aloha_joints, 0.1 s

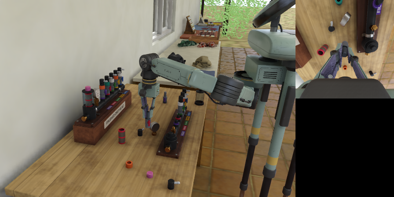R joints -69 110 79 107 68 94 -114, 674 99 955, 0 0 -100, -96 27 0, 13. Torso joints 614. Base. Camera 559 1189 1459, 10 -93 -36, -99 -12 2
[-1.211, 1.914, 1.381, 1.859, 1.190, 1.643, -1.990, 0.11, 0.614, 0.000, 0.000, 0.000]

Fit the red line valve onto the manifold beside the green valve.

[-1.214, 1.917, 1.306, 1.989, 1.139, 1.654, -1.971, 0.06, 0.614, 0.000, 0.000, 0.000]
